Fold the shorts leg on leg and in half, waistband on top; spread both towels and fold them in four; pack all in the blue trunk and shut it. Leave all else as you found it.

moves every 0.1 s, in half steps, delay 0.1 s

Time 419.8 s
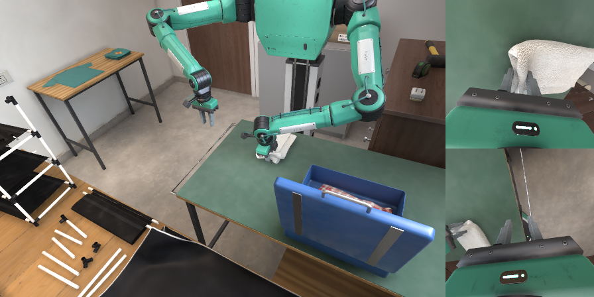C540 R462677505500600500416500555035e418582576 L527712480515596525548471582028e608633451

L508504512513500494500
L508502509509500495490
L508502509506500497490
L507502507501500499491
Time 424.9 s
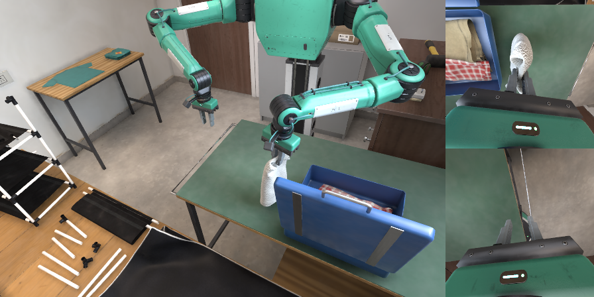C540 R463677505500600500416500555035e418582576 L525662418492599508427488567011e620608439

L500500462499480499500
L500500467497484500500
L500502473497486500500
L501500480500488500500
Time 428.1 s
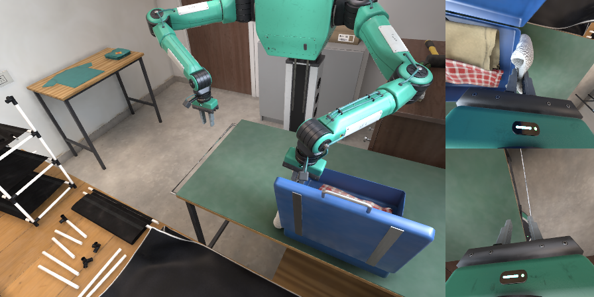C540 R463677505500600500416500555035e418582576 L539670398485598510416482550011e627611440

L542518478504500507500
L542520478504498507500
L543520479504498507500
L543518479504500507500
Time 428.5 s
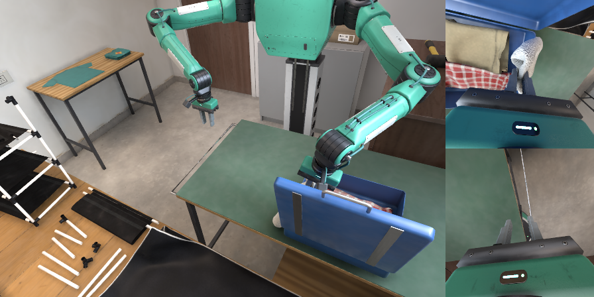C540 R463677505500600500416500555035e418582576 L548674392480597512417477550011e634612441

L545518478503500506500
L542518478503500506500
L542518478504498507500
L542520478504498507500
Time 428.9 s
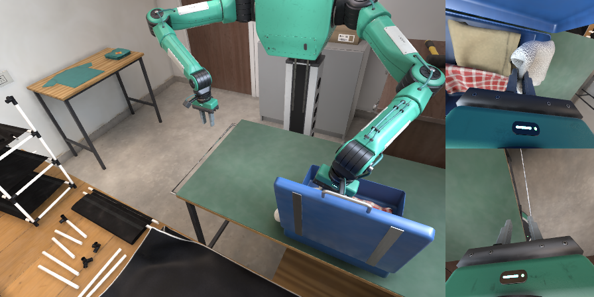C540 R463677505500600500416500555035e418582576 L556678387476596515418472550011e638614442

L542520478504500507500
L542518478503500506500
L542520478503500506500
L542520478503500506500
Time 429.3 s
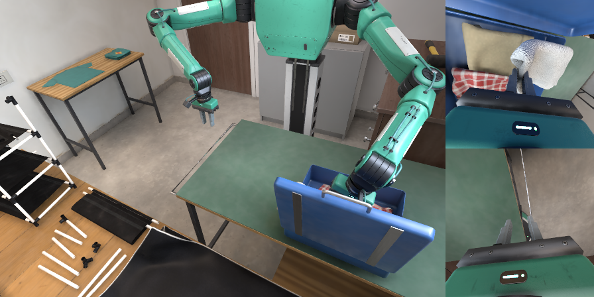C540 R463677505500600500416500555035e418582576 L566683382472595517419467549011e641616444

L541520479503500506500
L542520478503498506500
L541522479504498504500e482502498
L538522482504500504500
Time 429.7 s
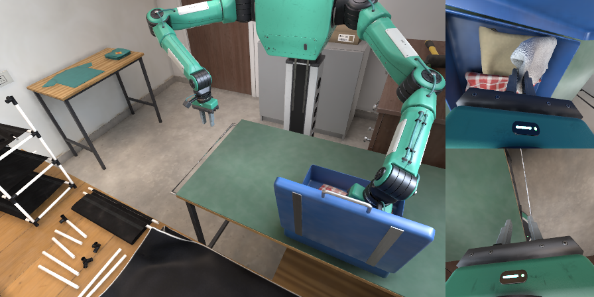C540 R463677505500600500416500555035e418582576 L575689376468593519420463548011e641618444

L535522482503500506500
L532524485
L529522487
L523520490501500501500
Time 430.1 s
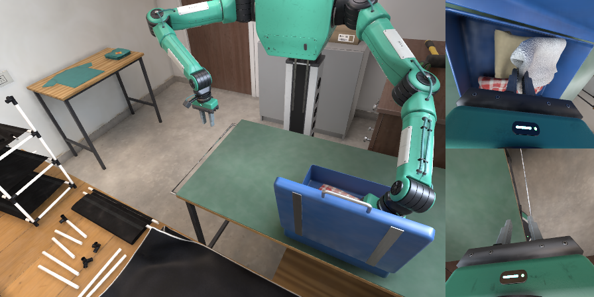C540 R463677505500600500416500555035e418582576 L582694372466592520421460547011e637619444

L520516492
L513512496
L510508499
L504502502500500503500
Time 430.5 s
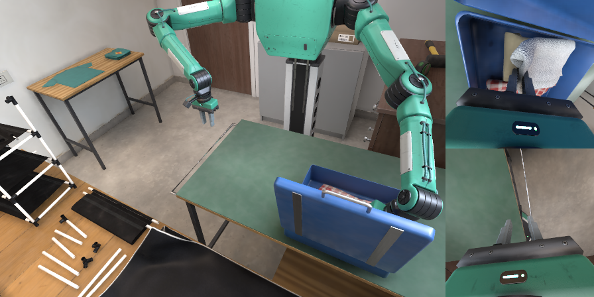C540 R463677505500600500416500555035e418582576 L585698370466592521421460547011e632620444

hold
hold
hold
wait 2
L501494507
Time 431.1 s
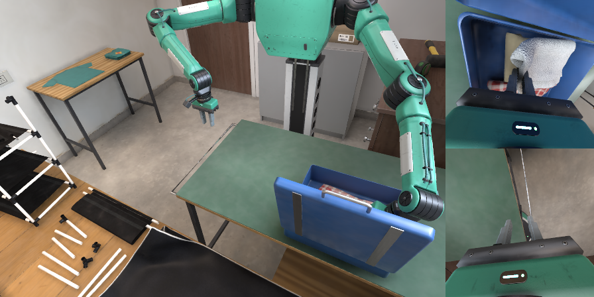C540 R463677505500600500416500555035e418582576 L586699369465591521422459547011e631620444

hold
hold
L500496506501500501500
hold
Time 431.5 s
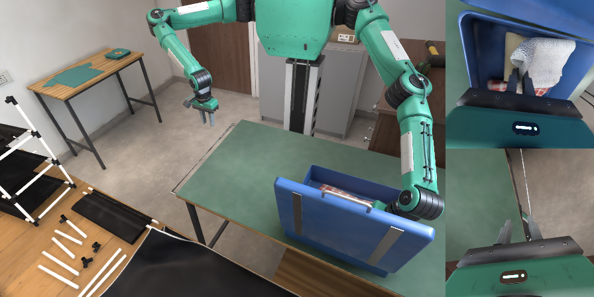C540 R463677505500600500416500555035e418582576 L586698370465591521422459547011e632620444

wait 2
L500500506500500500500
L501504504499500499500
L500506503497500497500
L500506503497500497500
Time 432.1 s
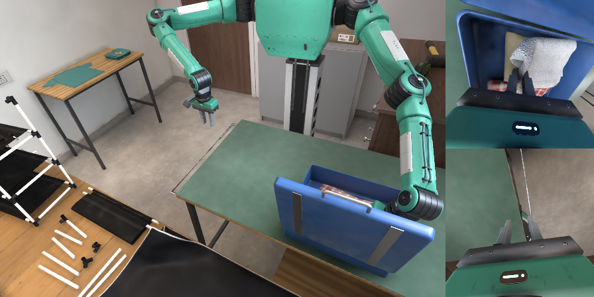C540 R463677505500600500416500555035e418582576 L586699370466592521422460548011e631620444

L500506506499500496500
L501504504499500496500
L501500504
hold
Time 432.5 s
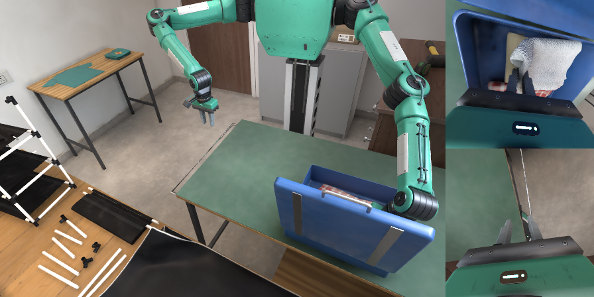C540 R463677505500600500416500555035e418582576 L586701370469593519420463548011e631621444

hold
hold
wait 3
L501496504499500499510
hold
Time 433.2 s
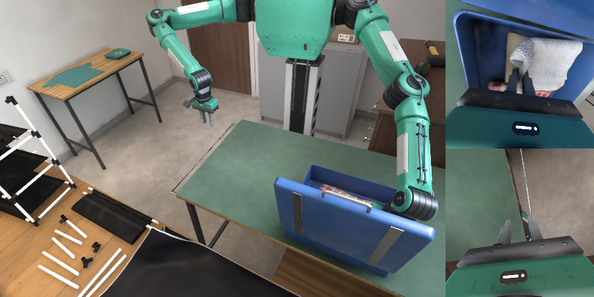C540 R463677505500600500416500555035e418582576 L586701370469593519420464548011e631621444

L503496503500500500508
hold
L501494501500500500509
L504492502
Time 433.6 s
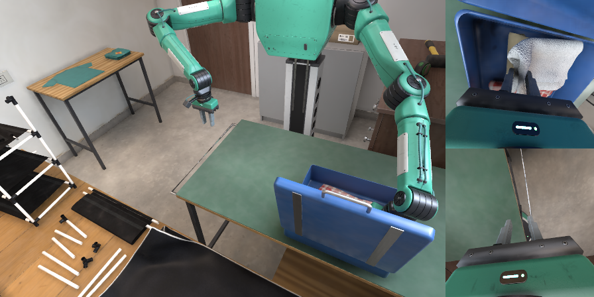C540 R463677505500600500416500555035e418582576 L586701369470593519420464548025e631621444

L507488502499500499503
L511484498
L513478496499500499500
L514472495497500497500
